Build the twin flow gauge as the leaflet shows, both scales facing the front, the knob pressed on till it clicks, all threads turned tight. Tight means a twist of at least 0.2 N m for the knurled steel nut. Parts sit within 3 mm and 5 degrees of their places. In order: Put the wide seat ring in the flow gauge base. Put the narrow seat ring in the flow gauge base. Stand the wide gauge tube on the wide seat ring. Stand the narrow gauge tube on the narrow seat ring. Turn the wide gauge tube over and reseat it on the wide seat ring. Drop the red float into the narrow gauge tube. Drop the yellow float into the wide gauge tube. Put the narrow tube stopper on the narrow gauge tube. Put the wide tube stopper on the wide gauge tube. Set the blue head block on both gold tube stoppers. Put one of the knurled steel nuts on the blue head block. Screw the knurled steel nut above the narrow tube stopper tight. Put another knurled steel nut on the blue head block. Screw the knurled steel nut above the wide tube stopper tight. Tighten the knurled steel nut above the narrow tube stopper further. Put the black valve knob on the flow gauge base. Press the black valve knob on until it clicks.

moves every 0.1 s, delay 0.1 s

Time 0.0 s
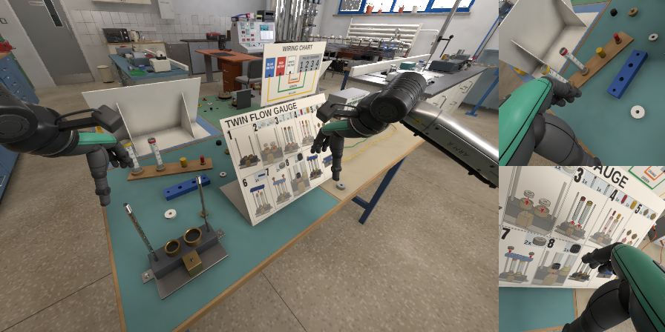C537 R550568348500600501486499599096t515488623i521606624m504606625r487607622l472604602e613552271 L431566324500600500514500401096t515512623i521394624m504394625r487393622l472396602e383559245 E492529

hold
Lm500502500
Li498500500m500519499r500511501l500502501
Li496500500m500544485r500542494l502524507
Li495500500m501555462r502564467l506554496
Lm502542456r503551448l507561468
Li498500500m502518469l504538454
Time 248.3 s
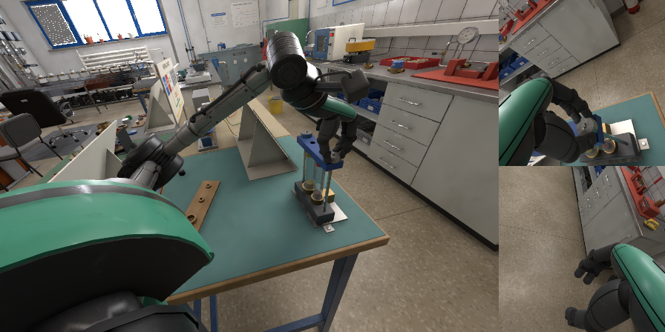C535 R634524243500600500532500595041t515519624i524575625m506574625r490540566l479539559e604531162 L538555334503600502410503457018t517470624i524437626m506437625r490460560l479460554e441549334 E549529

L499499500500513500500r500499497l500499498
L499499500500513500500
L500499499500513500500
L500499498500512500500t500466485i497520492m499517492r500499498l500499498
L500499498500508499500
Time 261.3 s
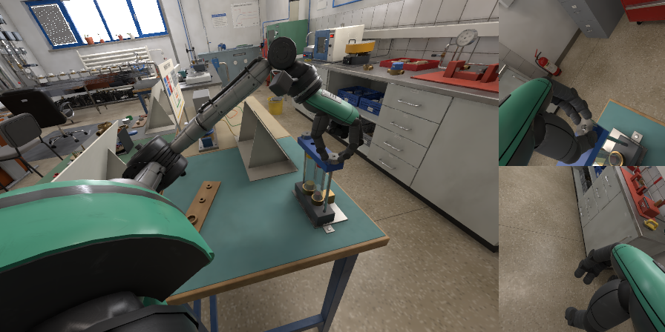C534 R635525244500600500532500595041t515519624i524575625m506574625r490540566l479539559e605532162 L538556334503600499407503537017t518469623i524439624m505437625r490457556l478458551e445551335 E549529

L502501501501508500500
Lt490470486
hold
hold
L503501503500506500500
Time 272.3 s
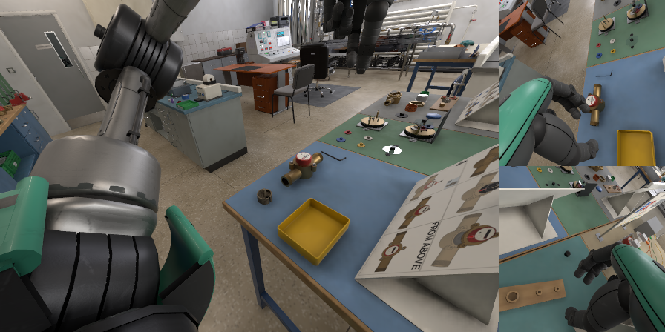C535 R635525244500600499532501595041t515519624i524575625m506574625r490540566l479539559e605531162 L538510324500600500467500406037t515479624i524427626m506427625r490460566l479461559e459501329 E549529

hold
hold
hold
E489499
E466497
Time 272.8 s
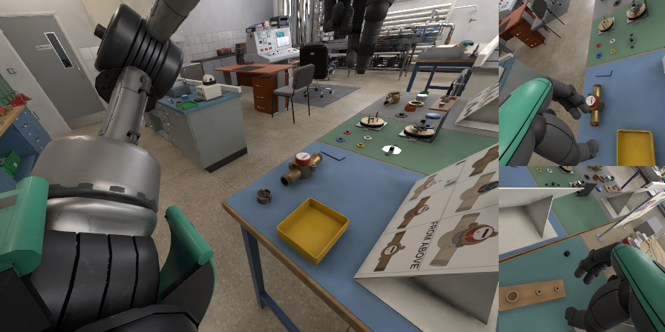C534 R635525244500600500532500595041t515519624i524575625m506574625r490540566l479539559e605532162 L538510324500600500467500405037t515479624i524427626m506427625r490460566l479461559e459500329 E549529

E435494
E403491
E376489
E356487
E344486
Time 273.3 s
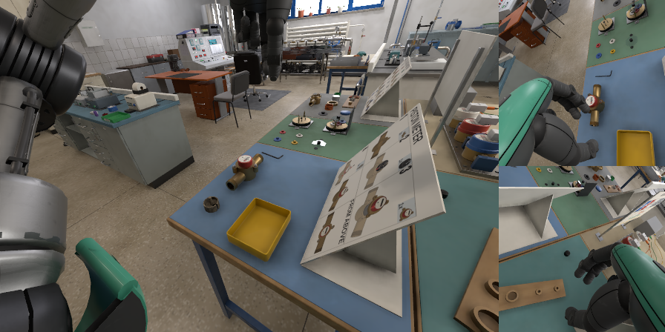C535 R614525299500600500489500599041t515519624i524575625m506574625r490540566l479539559e621532212 L492510330500600500510500401037t515479624i524427626m506427625r490460566l479461559e419500301 E524527

E342485
E348486
E364487
E388490
E418492
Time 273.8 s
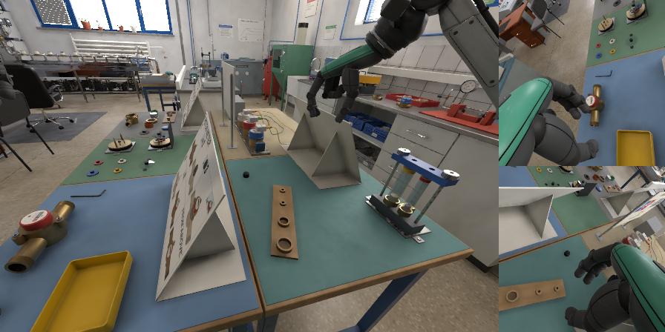C530 R526527358500600500421500561041t515519624i524575625m506574625r490540566l479539559e593533303 L419512292500600500579500438037t515479624i524427626m506427625r490460566l479461559e388502219 E477522

E451496
hold
hold
hold
hold
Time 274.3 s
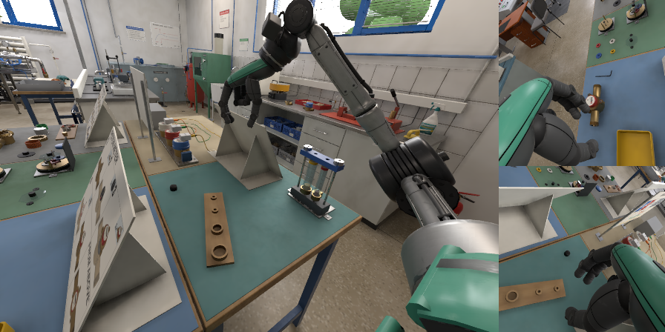C528 R496528360500600500409500542041t515519624i524575625m506574625r490540566l479539559e573534322 L406513272500600500591500457037t515479624i524427626m506427625r490460566l479461559e392503195 E464521

hold
hold
R491511506499504502500t500502500i500498500m501498500 L496505505500505500500e499501495
R481523512497507503500t501504500i499499500 L491510511500511500500e498503491
R474532516496510504500t501508499i499497500m500496499r500500498l500500498 L487515515500515500500e495509493
R471535520496512505500t500501500i499500500m500499500r500500501l500500501 L484517516500517500500e493513494
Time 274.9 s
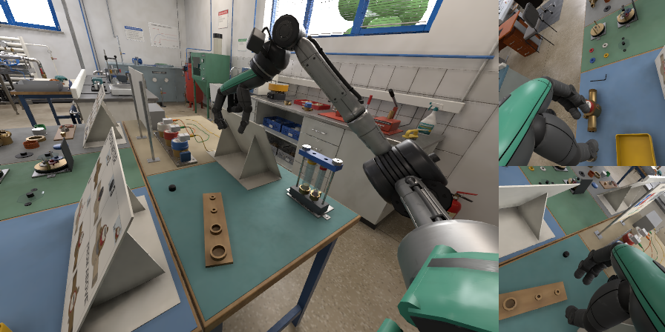C528 R489536364496600496413499550035t515523624i523573625m507572625r490540565l479539559e571537323 L402517276500600500584500445037t515479624i524427626m506427625r490460566l479461559e391505192 E464521

R469537520497512506500i500499500l500500501 L484517516501517500500
R469538520497512506500l500500501 L485516516501517500500
R469538520496513506500 L487514515501516500500
R469538520496513506500 L488513513501513500500
R469539520497513506500 L491511510501511500500
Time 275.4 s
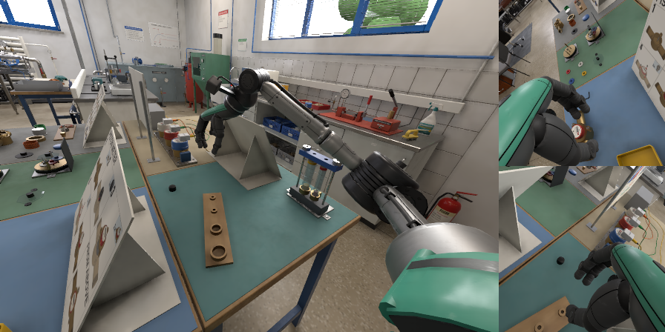C528 R471556375485598490427495568036t515522624i523573625m506572625r490540566l479539560e563545325 L395525285500600500564500423037t515479624i524427626m506427625r490460566l479461559e388512191 E464521

R469539520497513506500 L493508507500508500500
R469538519496513506500 L496503504500504500500
R469538519496512506500
R469538520497512506500
R469538520497513505500e471510499
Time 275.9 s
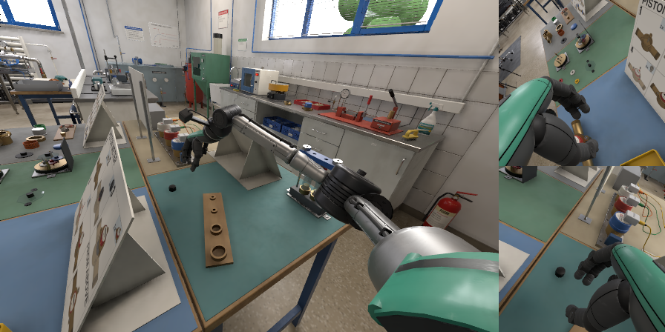C528 R454577386472595487445495583036t515522624i523573625m506572625r490540566l479539560e550553325 L393528287500600500558500419037t515479624i524427626m506427625r490460566l479461559e388514191 E464521

R470538519497513505500
R470535519497513506500
R473532517497511505500
R477528514498510504500
R485524510499507503500
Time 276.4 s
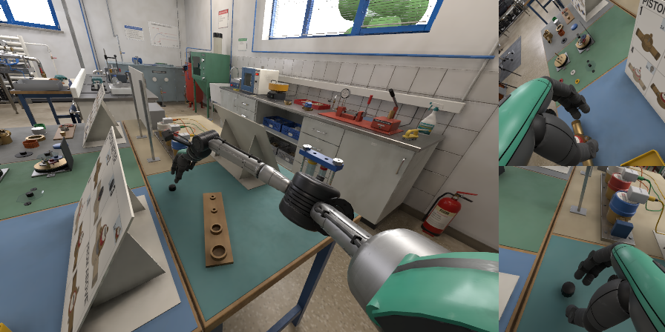C528 R439595395461591488464497593036t515522624i523573625m506572625r490540566l479539560e531557323 L393527287500600500558500419037t515479624i524427626m506427625r490460566l479461559e388514191 E464521

R492520506500504502500
R497512503
hold
hold
hold
hold
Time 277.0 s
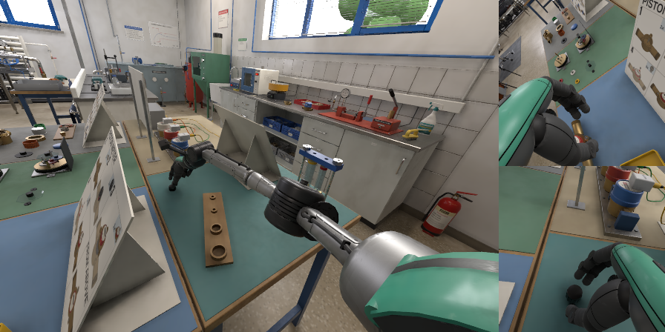C528 R436601397459591489467497594036t515522624i523573625m506572625r490540566l479539560e527558321 L393527287500600500558500419037t515479624i524427626m506427625r490460566l479461559e388514191 E464521

hold
R499499500
hold
R499499499
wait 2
R498505503
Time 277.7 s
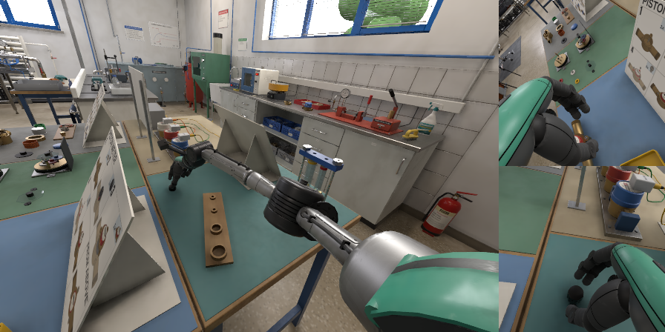C528 R436601397459591489467497594036t515522624i523573625m506572625r490540566l479539560e527558321 L393527287500600500558500419037t515479624i524427626m506427625r490460566l479461559e388514191 E464521

R496510506
R496512504
R498510502
R500506501
R500502500
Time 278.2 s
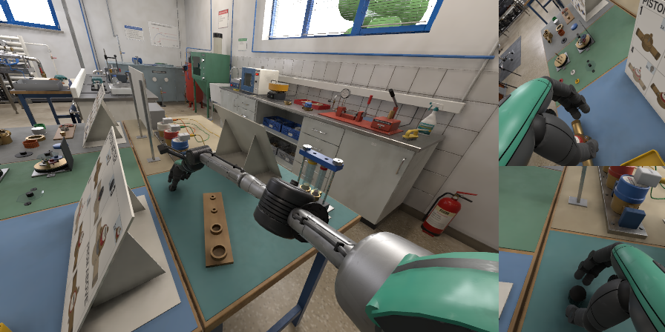C528 R435606398459591489467497594036t515522624i523573625m506572625r490540566l479539560e521558319 L393527287500600500558500419037t515479624i524427626m506427625r490460566l479461559e388514191 E464521

hold
hold
hold
R500502500500501500500
R500504500
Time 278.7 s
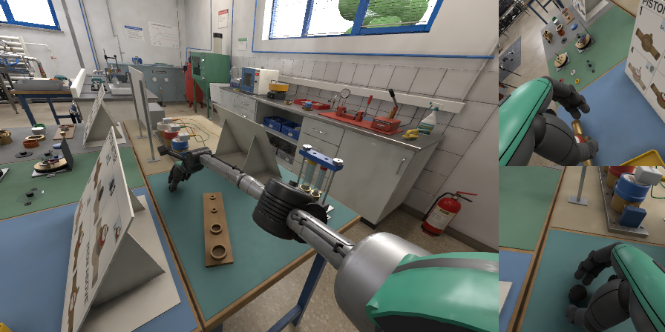C528 R434606398459591489467497595036t515522624i523573625m506572625r490540566l479539560e521558319 L393527287500600500558500419037t515479624i524427626m506427625r490460566l479461559e388514191 E464521

R500505500
R500504500
R500500500
Rm500501500
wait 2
Rm500501501
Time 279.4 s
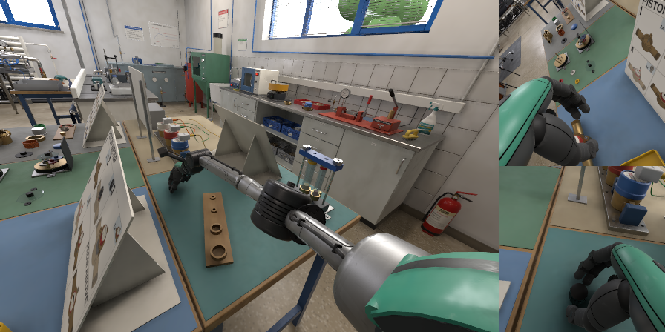C528 R434607399459591489468497595036t515522624i523573625m506572625r490540566l479539560e520559319 L393527287500600500558500419037t515479624i524427626m506427625r490460566l479461559e388514191 E464521

hold
Ri500501500
R500499499t500506500i500495500m500495500
Rt500512500i500489500m500489500
R500499500t500512500i500489500m500487500
Rt500504500i500490500m500495500
Ri500501500
Rt501507498i500499499m499496498r500500499l500500499
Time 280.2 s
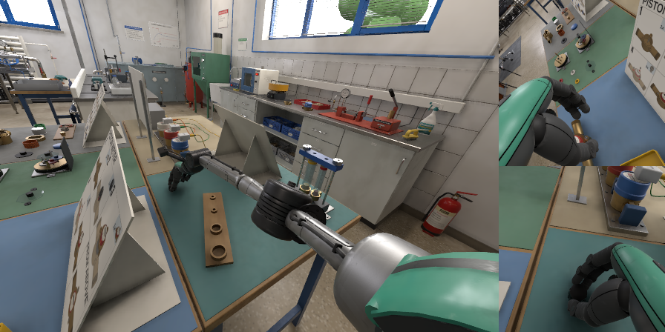C528 R434607399459591489468497595020t515528625i524562626m507563626r490540566l479539560e520559319 L393527287500600500558500419037t515479624i524427626m506427625r490460566l479461559e388514191 E464521

Rt501514496i499498498m499494497r500500497l501500497
Rt501516495i499494498m499493497
Rt501514496r500500497
Ri499493499m500492497r500500497l501500497
hold
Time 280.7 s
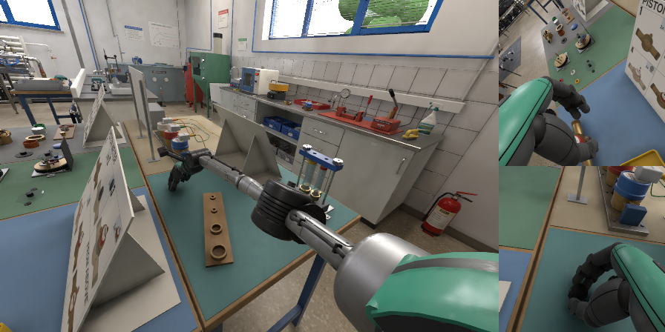C528 R434607399459591489468497595017t515531624i524563625m506563626r491540563l479539557e520559319 L393527287500600500558500419037t515479624i524427626m506427625r490460566l479461559e388514191 E464521

Rr500500497
Ri499494498r499500497l500500498
hold
Rt500514496r500501497l500501498
hold
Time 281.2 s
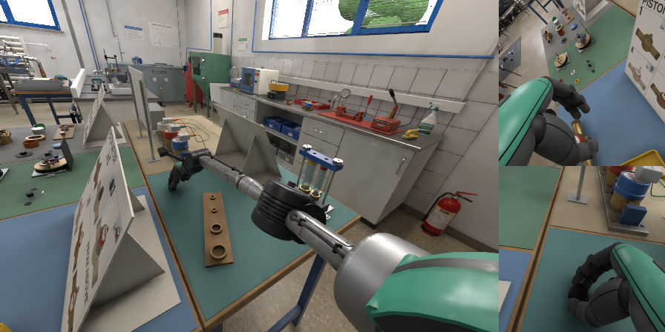C528 R434607399459591489468497595017t515531624i524563625m506563626r490540559l479539553e520559319 L393527287500600500558500419037t515479624i524427626m506427625r490460566l479461559e388514191 E464521

R502493499
R505484498500499500500r499501499l500501499
R515475496500498501500
R527470492500498501500
R536467489499497500500r500501499l500501499
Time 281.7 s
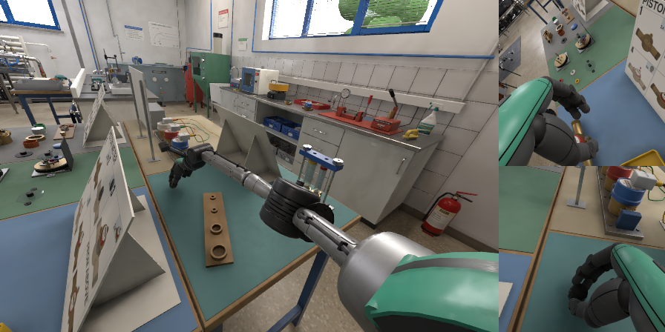C528 R439599397459590489466496594017t515531624i524563625m506563626r490541557l479541551e533559322 L393527287500600500558500419037t515479624i524427626m506427625r490460566l479461559e388514191 E464521

R539465487499496500500
R540464487499496500500
R540465487499496500500
R542466488499496500500e543488499
R544468490499497500500
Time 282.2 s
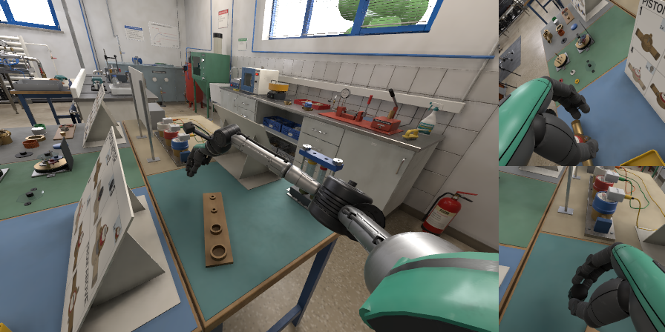C528 R460581390460590487461496592017t515531624i523563625m506563626r490542556l478542551e558556324 L393527287500600500558500419037t515479624i524427626m506427625r490460566l479461559e388514191 E464521

R547470492499497500500
R549474494499497500500
R551478496499497500500
R553482498499497500500
R554484500
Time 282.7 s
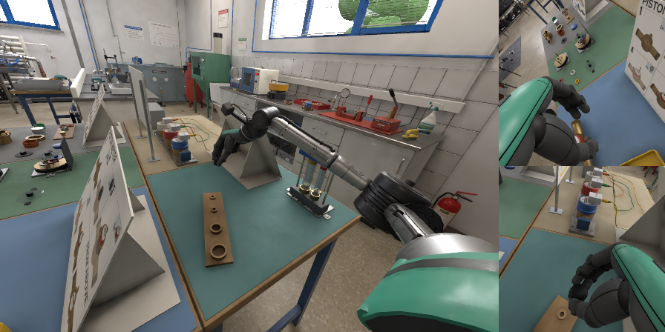C528 R486568387460591485457496590017t515531624i523563625m506563626r490542556l478542551e579550318 L393527287500600500558500419037t515479624i524427626m506427625r490460566l479461559e388514191 E464521

R555485501500498500500
R555486501500498500500
R554486501499498500500
R554486501
R554487501500498500500
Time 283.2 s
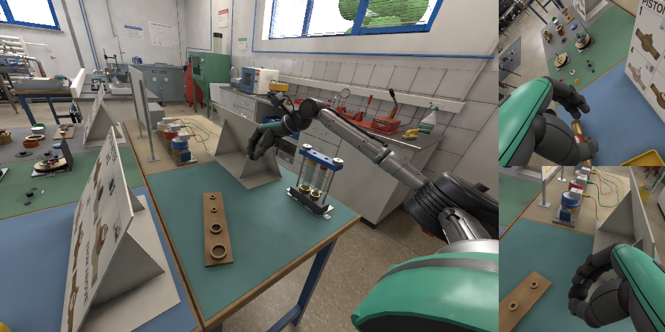C528 R515560387461590483454496589017t515531624i523563625m506563626r490542556l478542551e595543308 L393527287500600500558500419037t515479624i524427626m506427625r490460566l479461559e388514191 E464521

R554487501
R553487501
R554487501499499500500
R554487500499498500500
R553486501500498500500
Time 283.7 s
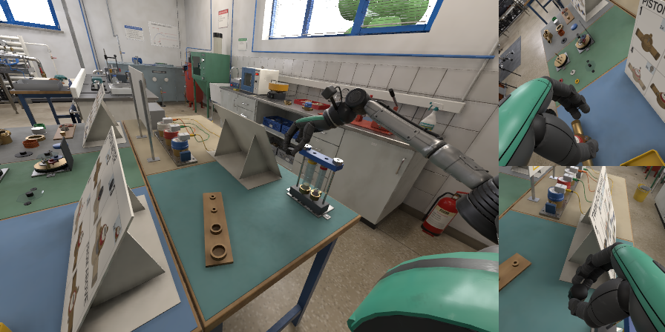C528 R544554388461590482452497588017t515531624i523563625m506563626r490542556l478542551e604535299 L393527287500600500558500419037t515479624i524427626m506427625r490460566l479461559e388514191 E464521

R553487501
R554487500500498499500
R553487500
R553489502
R554492503500498500500
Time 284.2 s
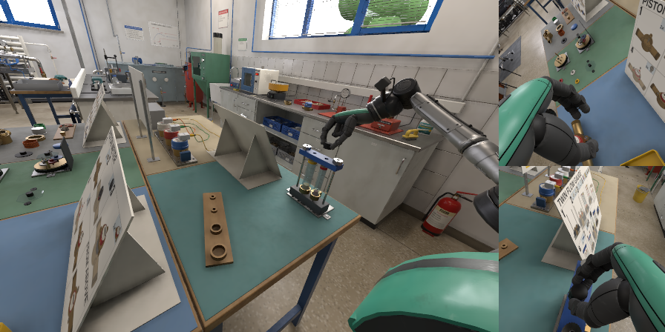C528 R573546388462591482450496586017t515531624i523563625m506563626r490542556l478542551e603535300 L393527287500600500558500419037t515479624i524427626m506427625r490460566l479461559e388514191 E464521

R544508505499497500500e479508524
R528529510499497499500
R509541513499497498500
R491548513499497499500
R482549513500498499500
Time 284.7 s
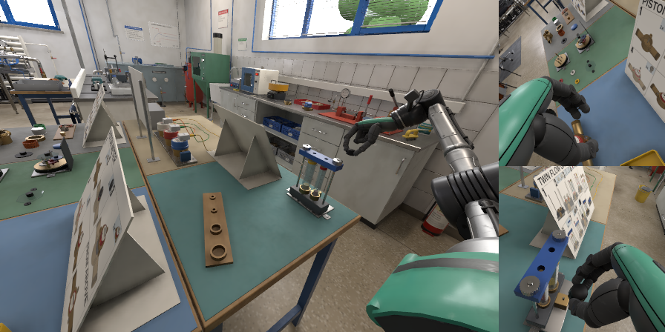C528 R588558393462590479446496584017t515531624i523563625m506563626r490542556l478542551e594540309 L393527287500600500558500419037t515479624i524427626m506427625r490460566l479461559e387514191 E464521

R480549513500498499500
R481545512
R483540511500499500500t500513496i499493498r500501500
R487533508
R492527505
